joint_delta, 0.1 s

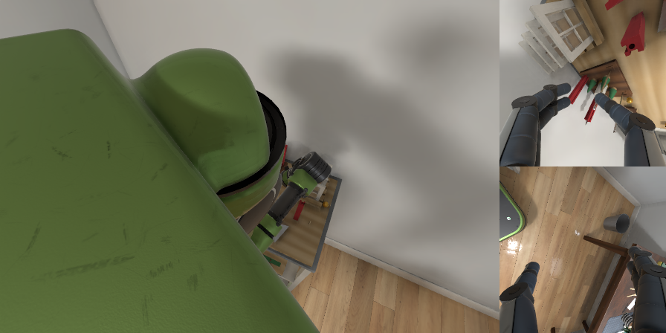R joints 20 -21 111 0 -105 0, 340 -317 110, 40 -15 -90, 85 -31 43, 126, tips 0 -75 146, 12 74 147, -12 74 147. L joints 24 -6 115 -32 -112 -21, 401 472 235, 36 50 -79, -91 3 -40, 35, tips 0 27 145, 12 -26 147, -12 -25 146. Torso joints 842. Base. Head 68 55. Camera 60 68 998, 22 54 -82, 93 -38 0

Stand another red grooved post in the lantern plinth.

R500500500500500499500i500500500m500500500 L341445486354539453500t500500500i500500500m500500500 B500500500
